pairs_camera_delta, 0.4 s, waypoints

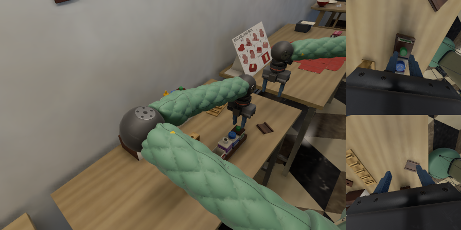R 490 -117 1048, 9 76 64, 73 38 -56, 66. L 306 40 978, 9 77 64, 73 39 -57, 29. Camera 807, -9 -76 -64

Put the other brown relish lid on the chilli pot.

R: position x=-88 y=-23 z=+45 rotation rx=+2.8 ry=+20.8 rz=+17.3 grip=-7 | L: position x=-94 y=+11 z=-79 rotation rx=+0.0 ry=+0.1 rz=+0.1 grip=+41
